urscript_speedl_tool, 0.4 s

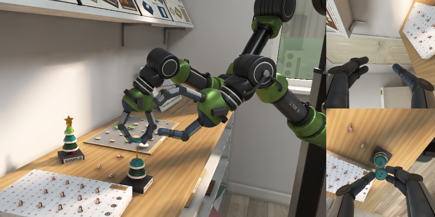R -66 303 762, 0 100 0, 97 0 26, 21, tips 0 -20 145, 12 18 146, -12 18 146. L 6 173 569, -96 13 -26, 13 99 3, 53, tips 0 35 145, 12 -35 146, -12 -35 146. Base. Camera 1265, 1 26 96, 100 -4 0

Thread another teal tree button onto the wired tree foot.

speedl(in_tool([0.012, 0.000, 0.014, -0.01, 0.02, -0.02]), a=5) # right
rq_move(243) # right
set_thumb([0.000, 0.000, 0.000]) # right
set_index([0.000, 0.000, 0.000]) # right
set_middle([0.000, 0.000, 0.000]) # right
speedl(in_tool([0.000, 0.000, 0.000, 0.00, 0.00, 0.00]), a=5) # left
rq_move(147) # left
set_thumb([0.000, 0.000, 0.000]) # left
set_index([0.000, 0.000, 0.000]) # left
set_middle([0.000, 0.000, 0.000]) # left
set_base([0.000, 0.000, 0.000])
